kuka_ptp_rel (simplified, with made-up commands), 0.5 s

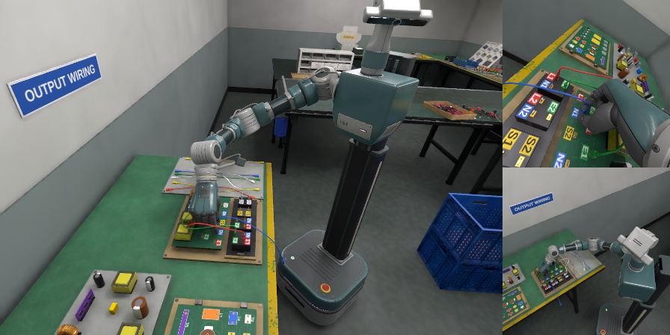R joints 58 28 -56 73 76 -60 -11, 648 -32 847, -9 16 -98, 70 71 5, 0, tips 16 36 124, 18 56 125, 6 45 64, -10 42 58, -22 41 52. Torso joints 654. Base. Camera 942 457 1425, -55 -64 -54, -78 62 5

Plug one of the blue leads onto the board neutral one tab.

PTP_REL {A1 -0.04, A2 0.23, A3 -0.02, A4 0.59, A5 -0.16, A6 -0.03, A7 0.40}
GRIP(4.8)
SET_thumb({thumb_x -1.1, thumb_y -14.3, thumb_z 4.1})
SET_index({index_x -3.1, index_y 14.6, index_z 4.8})
SET_middle({middle_x 0.0, middle_y 0.3, middle_z 4.9})
SET_ring({ring_x 0.0, ring_y -0.1, ring_z 2.5})
SET_little({little_x 0.5, little_y -1.0, little_z 5.0})
